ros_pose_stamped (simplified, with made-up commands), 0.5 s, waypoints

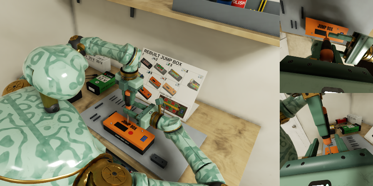R 412 23 215, -13 99 -6, 99 13 -1, 50. L 411 34 250, 0 0 -100, 12 -99 0, 29. Base. Camera -56 -440 804, 59 52 -61, 69 -72 5
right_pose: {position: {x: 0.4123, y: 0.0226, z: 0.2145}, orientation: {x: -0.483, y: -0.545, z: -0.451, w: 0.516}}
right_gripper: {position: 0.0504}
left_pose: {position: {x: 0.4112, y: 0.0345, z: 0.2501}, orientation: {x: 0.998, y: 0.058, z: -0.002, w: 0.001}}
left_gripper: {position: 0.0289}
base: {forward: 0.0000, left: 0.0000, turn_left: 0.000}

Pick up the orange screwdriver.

right_pose: {position: {x: 0.4303, y: -0.1214, z: 0.2218}, orientation: {x: -0.483, y: -0.545, z: -0.452, w: 0.515}}
left_pose: {position: {x: 0.4093, y: 0.0380, z: 0.2594}, orientation: {x: 0.991, y: 0.130, z: -0.001, w: -0.001}}
left_gripper: {position: 0.0000}
base: {forward: 0.0001, left: 0.0000, turn_left: 0.000}
